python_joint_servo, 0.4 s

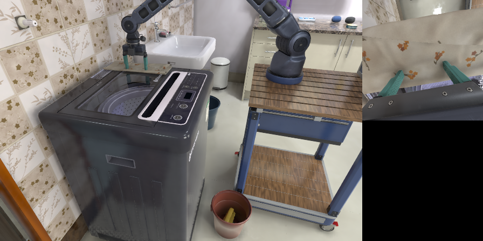R joints -29 45 -12 81 11 55 100, 925 226 934, 0 1 -100, -100 -7 0, 100. Camera 322 1285 1391, 26 -78 -56, -95 -31 -1
arm.servo_j([-0.506, 0.779, -0.218, 1.417, 0.196, 0.964, 1.742])
arm.gripper.move(0.100)

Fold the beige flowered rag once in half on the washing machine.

arm.servo_j([-0.452, 0.759, -0.208, 1.464, 0.182, 0.936, 1.697])
